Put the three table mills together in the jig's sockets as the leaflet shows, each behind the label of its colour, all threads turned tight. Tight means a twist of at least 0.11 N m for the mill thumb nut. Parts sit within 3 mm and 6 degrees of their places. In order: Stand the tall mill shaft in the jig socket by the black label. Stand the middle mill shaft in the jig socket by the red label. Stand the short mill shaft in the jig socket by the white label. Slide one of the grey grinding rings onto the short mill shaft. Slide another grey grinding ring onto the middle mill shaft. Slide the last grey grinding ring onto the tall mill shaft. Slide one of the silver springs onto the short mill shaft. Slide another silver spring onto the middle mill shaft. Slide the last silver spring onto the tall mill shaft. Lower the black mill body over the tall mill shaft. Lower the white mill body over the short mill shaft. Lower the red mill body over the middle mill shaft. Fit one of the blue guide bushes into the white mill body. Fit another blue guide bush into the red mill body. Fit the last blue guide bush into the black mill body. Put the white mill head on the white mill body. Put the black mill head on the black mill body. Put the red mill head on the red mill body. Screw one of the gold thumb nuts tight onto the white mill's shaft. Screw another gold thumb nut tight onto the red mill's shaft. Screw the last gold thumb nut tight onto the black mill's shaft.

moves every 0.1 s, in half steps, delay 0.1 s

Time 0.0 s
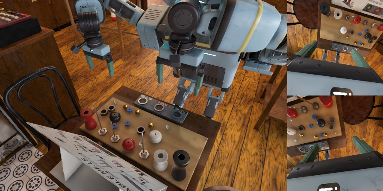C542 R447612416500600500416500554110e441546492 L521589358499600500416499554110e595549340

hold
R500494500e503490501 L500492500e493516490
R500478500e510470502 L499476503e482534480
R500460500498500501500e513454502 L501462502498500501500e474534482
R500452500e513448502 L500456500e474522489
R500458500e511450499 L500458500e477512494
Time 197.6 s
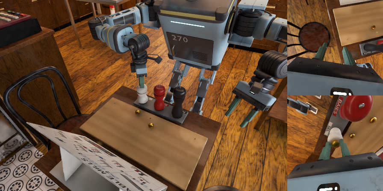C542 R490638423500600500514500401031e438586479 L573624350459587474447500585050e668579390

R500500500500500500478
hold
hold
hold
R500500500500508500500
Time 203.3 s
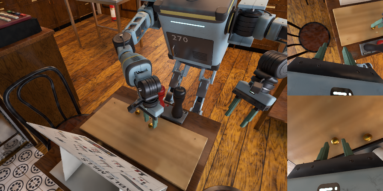C542 R500661379500600500432500574041e471597450 L573624350459587474447500585050e668579390

R500526500
R500518500
hold
hold
R500498500500500500460
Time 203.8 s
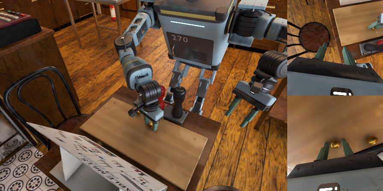C542 R500666379500600500432500574041e472600450 L573624350459587474447500585050e668579390

hold
hold
hold
hold
hold
R500484500
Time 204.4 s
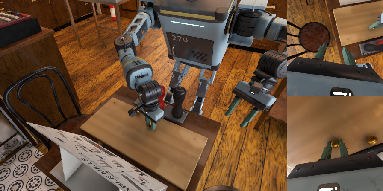C542 R500666379500600500432500574024e472600450 L573624350459587474447500585050e668579390

R500466500
R500438500
R500418500e486454496
R500418500500498500500
R501432502500494500500
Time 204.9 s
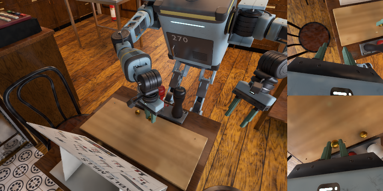C542 R500651379500600500432500573024e470593450 L573624350459587474447500585050e668579390

R502450504500480500500
R502462508500464500500
R505470513500446500500
R507472517500430500500
R508474519502418499500e488480507
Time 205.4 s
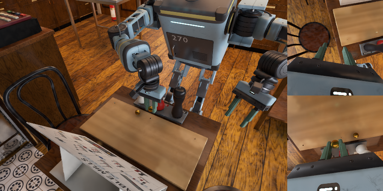C542 R501639381500600500412500547024e467587451 L573624350459587474447500585050e668579390

R508476519502410499500e488480507
R509478520500406500500e488486507
R507480521500404500500e488492507
R507482521500404500500e488490507
R510486522500406500500e489492506
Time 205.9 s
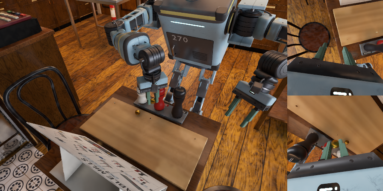C542 R503633387500600500407501462024e463583453 L573624350459587474447500585050e668579390

R509486520500406500500e489490508
R507486521500406500500e487490509
R507488521500404500500e491492505
R510488522500404500500e489494508
R510488522500406500500e490494507
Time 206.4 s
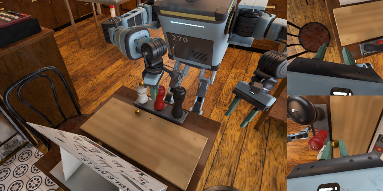C542 R505629393500600500473500404024e460580455 L573624350459587474447500585050e668579390

R507490521500406500500e490496507
R507490521500406500500e490494507
R507490521500406500500
R507490521500404500500
R509490520500404500500
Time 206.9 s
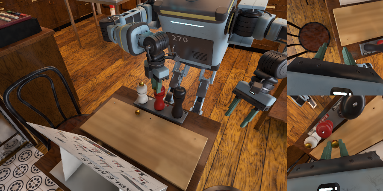C542 R507627399500600500558500419024e457579457 L573624350459587474447500585050e668579390

R509492520500406500500e492494506
R508492523500406500500e492492506
R508490523500404500500e492494506
R507492521500404500500e492498506
R508492519500410500500e492498506
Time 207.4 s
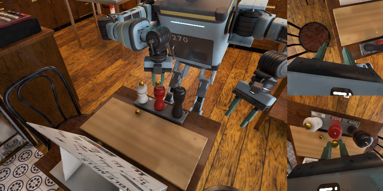C542 R509624405500600500600500496024e455578458 L573624350459587474447500585050e668579390

R508492519500416500500e492498506
R506494515500428500500
R504496512500444500500
R503498510500462500500
R503498505500478500500
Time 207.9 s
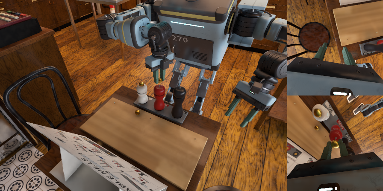C542 R511623409500600500581500559024e454578460 L573624350459587474447500585050e668579390

R501498502502490499500
hold
R500500500500500500500
hold
hold
hold
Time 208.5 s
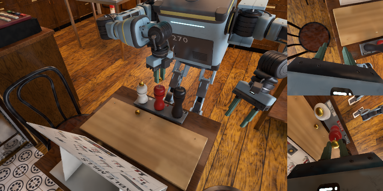C542 R511622409500600500576500565024e454578460 L573624350459587474447500585050e668579390

hold
R500510500
R500522500
R500528500
R500526500
R500524500
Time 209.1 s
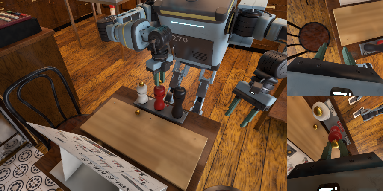C542 R511627409500600500576500565024e453580460 L573624350459587474447500585050e668579390

R500518500
R500510500498500501500
hold
hold
hold
R499502498500546500500e500496500
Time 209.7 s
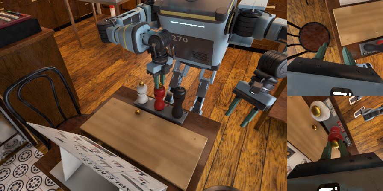C542 R511630410500600500576500565024e453582460 L573624350459587474447500585050e668579390

R500502500500592500500
R500502500500608500500
R500502500500608500500e500500500
R500502500500610500500
R500502500500610500500
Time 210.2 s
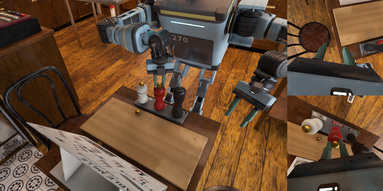C542 R511630409500600500600500495024e453582460 L573624350459587474447500585050e668579390

R500502500500610500500
R500502500500610500500e500500500
R500502500500610500500
R500502500500608500500
R500502500500608500500
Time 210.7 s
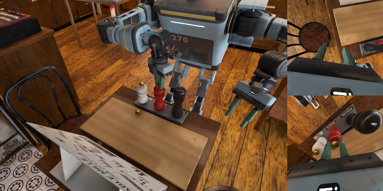C542 R511630409500600500546500411024e453583460 L573624350459587474447500585050e668579390

R500502500500610500500e500500500
R500502500499610498500
R500502500499608498500
R500502500500608500500e500502500
R501502497500610500500
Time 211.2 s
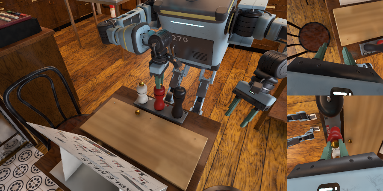C542 R511630409500600500447500415024e453584460 L573624350459587474447500585050e668579390

R499502498500610500500
R500502500499610498500e498504501
R500502500499610498500
R500502500500610500500
R500502500500608500500
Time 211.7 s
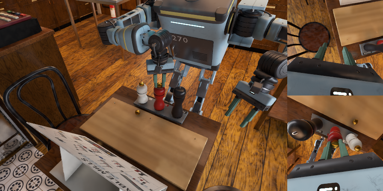C542 R511630409500600500400500503024e454584460 L573624350459587474447500585050e668579390

R500502500499608498500e497502504
R500502500499610498500
R500502500500610500500
R500502500500610500500
R500502500499610498500e498502501
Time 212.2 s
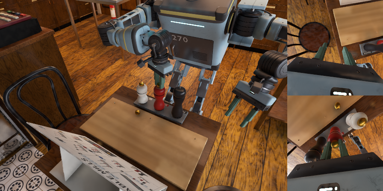C542 R511630409500600500451500587024e454586460 L573624350459587474447500585050e668579390

R500502500499610498500
R500502500500602500500
R500502500500562500500
R500502500500522500500
hold
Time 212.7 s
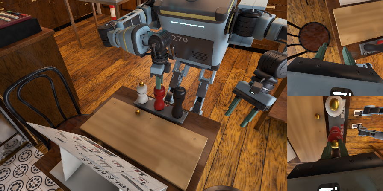C542 R511630409500600500537500593024e454587460 L573624350459587474447500585050e668579390

hold
R500502500500498500510
R500502500500498500507
hold
hold
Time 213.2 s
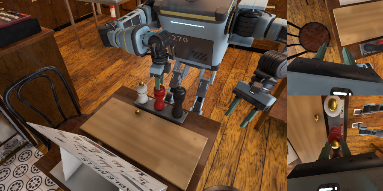C542 R511630409500600500539500592033e454587460 L573624350459587474447500585050e668579390

R500500500500492500500
R499500498500454500500
R499500498500412500500e498492501
R502500499498394501500
R500498500498390501500
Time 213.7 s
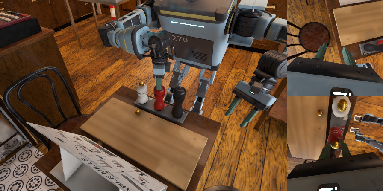C542 R511631409500600500505500600031e454586460 L573624350459587474447500585050e668579390

R500500500500390500500
R500500500500390500500e498492501
R500500500501390502500
R500500500501390502500
R501500502500390500500
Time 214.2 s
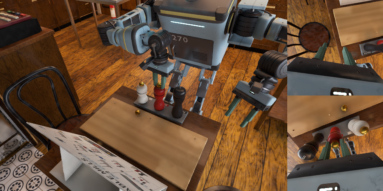C542 R511630409500600499416500555031e454585460 L573624350459587474447500585050e668579390

R500500500500390500500e498494501
R500500500501392502500
R500500500501390502500
R500500500500390500500
R500500500500390500500e498492501
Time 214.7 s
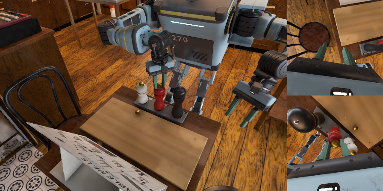C542 R511630409500600500410500455031e454584460 L573624350459587474447500585050e668579390

R500500500500390500500
R500498500500390500500
R500500500500390500500
R500500500498390501500e500494500
R500500500499392503500
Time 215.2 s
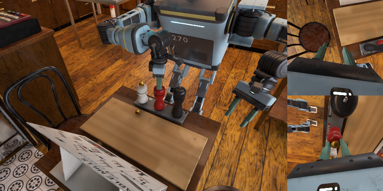C542 R511630409500600500494500400031e453584460 L573624350459587474447500585050e668579390

R500500500501390502500
R500500500500390500500
R500500500500390500500e498496501
R500500500500390500500
R502500499500390500500
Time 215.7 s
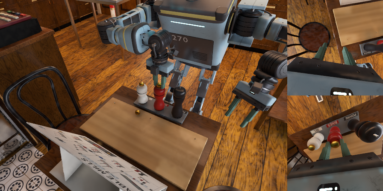C542 R511630409500600500583500444031e453583460 L573624350459587474447500585050e668579390

R500500500500390500500
R500500500500390500500e498494501
R500500500500390500500
R500500500498398501500
R500500500498438501500
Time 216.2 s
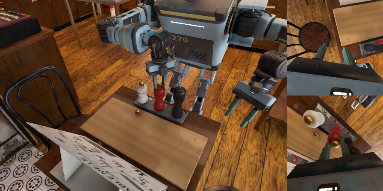C542 R511630409500600500590500543031e453582460 L573624350459587474447500585050e668579390

R500500500500478500500
hold
R500500500500500500478
hold
hold
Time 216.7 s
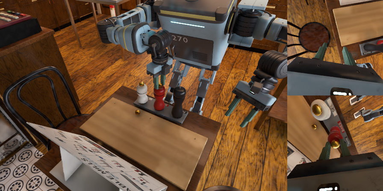C542 R511630409500600499574500567027e453582460 L573624350459587474447500585050e668579390

hold
R500500500500508500500
R500500500500546500500e500494500
R500500500500588500500
R500500500500606500500
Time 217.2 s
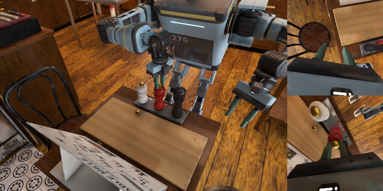C542 R511630409500600499583500555023e453582460 L573624350459587474447500585050e668579390

R500500500499610498500
R500500500499610498500e500500500
R500500500501610497500
R502500499501610497500
R502500499499610498500e500500500
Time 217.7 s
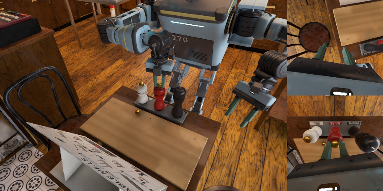C542 R511630409500600500590500457023e453583460 L573624350459587474447500585050e668579390

R502500499499610498500
R500500500499610498500
R500500500499610498500
R502500499499610498500e498498501
R502500499499610498500
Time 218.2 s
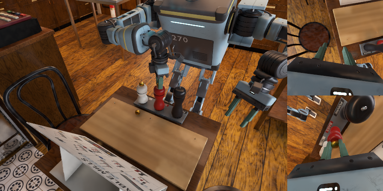C542 R511630409500600500508500400023e454584460 L573624350459587474447500585050e668579390

R500500500500610500500
R500500500500610500500
R500500500500610500500
R500500500500608500500e500498500
R500500500500610500500
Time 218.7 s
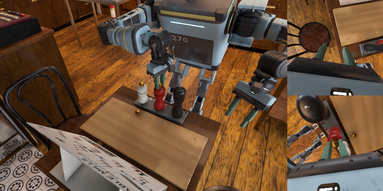C542 R511630409500600500418500443023e454585460 L573624350459587474447500585050e668579390

R500500500500610500500
R500500500500610500500
R500500500500610500500e498500501
R500500500499610498500
R500500500499610498500
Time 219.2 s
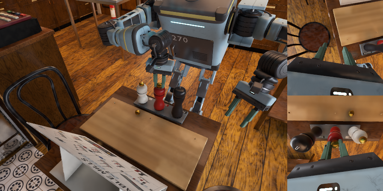C542 R511631409500600500409500542023e454585460 L573624350459587474447500585050e668579390

R500500500500610500500
R500500500500610500500e500500500
R500500500499610498500
R500500500499610498500
R500500500499602498500
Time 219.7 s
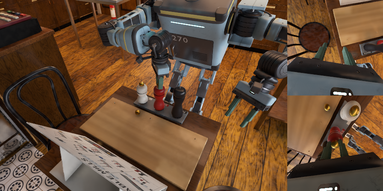C542 R511631409500600500490500600023e454586460 L573624350459587474447500585050e668579390

R500500500500564500500
hold
hold
hold
R500500500500500500510
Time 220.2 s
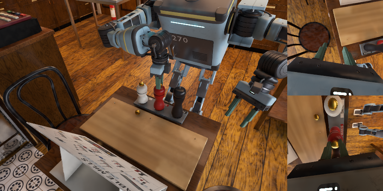C542 R511631409500600500538500592023e454587460 L573624350459587474447500585050e668579390

R500500500500500500508
hold
hold
R500500500500476500500e498492501
R500500500500432500500
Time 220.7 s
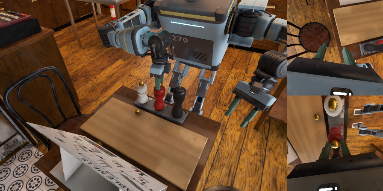C542 R511631409500600500536500593031e454587460 L573624350459587474447500585050e668579390

R500498500500400500500
R500500500500390500500
R500500500500390500500e498492501
R500500500500392500500
R500500500500390500500
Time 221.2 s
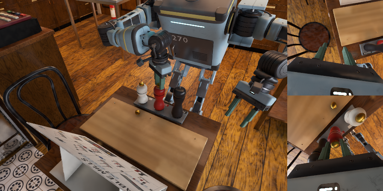C542 R511630409500600500446500584031e454586460 L573624350459587474447500585050e668579390

R500500500500390500500
R500500500498390501500e500492500
R500500500498390501500
R500500500501390502500
R500500500501390502500
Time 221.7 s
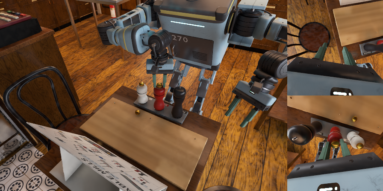C542 R511630409500600499400500496031e453584460 L573624350459587474447500585050e668579390

R500500500500390500500e498494501
R500500500500392500500
R500500500500392500500
R500500500500390500500
R500500500499390503500e498492501
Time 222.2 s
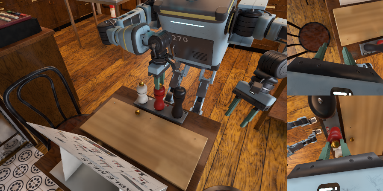C542 R511631409501600500453500412031e453584460 L573624350459587474447500585050e668579390

R500500500499390503500
R500500500500390500500
R500500500500390500500
R500500500500390500500e498492501
R500500500500390500500
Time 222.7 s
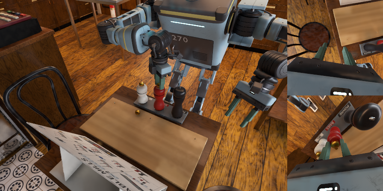C542 R511631409500600500553500415031e453583460 L573624350459587474447500585050e668579390

R500500500500390500500
R500500500500390500500
R502500499500390500500
R502500499498392501500e498492501
R500500500498390501500
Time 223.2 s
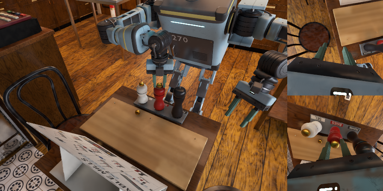C542 R511631409500600500599500513031e453582460 L573624350459587474447500585050e668579390

R498498501500390500500
R500500500501416502500
R500500500500460500500
hold
R500500500500500500500
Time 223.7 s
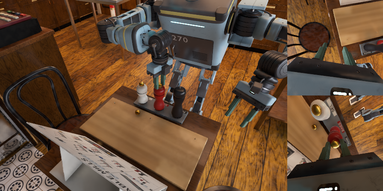C542 R511630409500600500575500566031e453582460 L573624350459587474447500585050e668579390

R500500500500500500477
hold
hold
hold
R500500500500526500500
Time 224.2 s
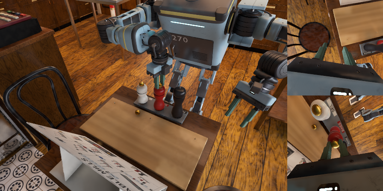C542 R511630409500600500575500567024e453582460 L573624350459587474447500585050e668579390

R500500500500570500500e500496500
R500500500500600500500
R500500500500608500500
R500500500500608500500
R500500500500610500500e500498500
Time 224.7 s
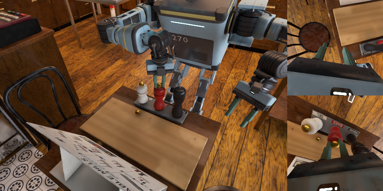C542 R511631409500600500600500497024e453582460 L573624350459587474447500585050e668579390

R500500500500610500500
R500500500500610500500
R500500500500610500500e500500500
R500500500499610498500
R500500500499610498500
